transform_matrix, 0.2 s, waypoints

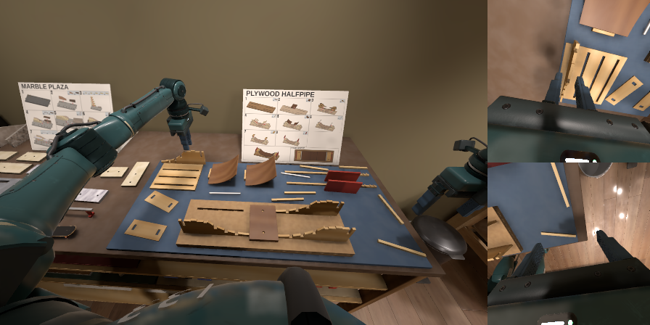R 470 -378 1012, -1 -1 -100, 21 -98 1, 96. L 601 374 977, 0 0 -100, -98 -19 0, 24. Base. Head 15 41. Camera 111 21 1382, 73 19 -66, 25 -97 0
right matrix: 0.978 0.208 -0.007 0.470 0.208 -0.978 -0.013 -0.378 -0.010 0.011 -1.000 1.012; gripper: 0.096
left matrix: 0.194 -0.981 0.003 0.601 -0.981 -0.194 -0.004 0.374 0.005 -0.003 -1.000 0.977; gripper: 0.024
base: 0.000 0.000 0.000
head: 0.255 0.724

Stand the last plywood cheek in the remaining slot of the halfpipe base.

right matrix: 0.978 0.208 -0.004 0.470 0.208 -0.978 -0.005 -0.378 -0.005 0.004 -1.000 1.012
left matrix: 0.195 -0.981 0.004 0.599 -0.981 -0.195 -0.004 0.373 0.004 -0.003 -1.000 0.966
